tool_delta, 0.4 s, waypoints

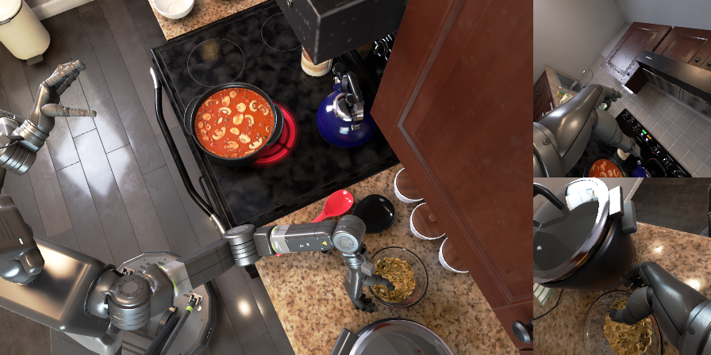R 243 1238 133, 78 56 -28, -59 48 -65, 56, tips 15 12 124, 21 82 125, 4 82 125, -12 81 122, -27 84 109. L -459 892 564, 96 2 28, 26 33 -91, 96, tips 15 12 123, 21 -106 124, 4 -106 125, -13 -107 122, -28 -104 102. Camera 1344, -4 93 36, 100 4 0

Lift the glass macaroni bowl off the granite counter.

R471514524500500500484t500513499i500492500m500495500r500496500l500495500 L500500500500500500500
